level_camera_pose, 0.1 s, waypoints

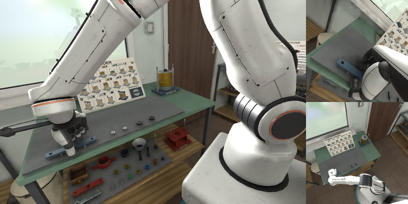R -337 385 412, 0 100 0, -52 0 85, 21, tips 24 37 155, 24 96 156, 9 62 105, -14 57 94, -31 56 84. Base. Camera 392, -2 43 90, 100 6 0
R416596353500600500448500585021t500500500i500500500m500500500r500500500l500500500 B500500500

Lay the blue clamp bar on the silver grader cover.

R416596353501600500447500585021
